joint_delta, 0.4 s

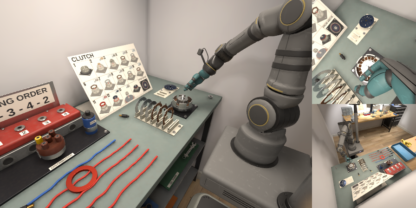R joints 36 -1 -7 128 43 53 25, 388 -114 137, 37 81 -46, 29 -57 -77, 6, tips 13 26 105, 13 52 106, 5 36 63. Torso joints 493. Base. Camera 121 536 452, 48 -72 -51, -82 -57 3

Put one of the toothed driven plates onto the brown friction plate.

R411473591472411397430501t500500499i500500500m500500500
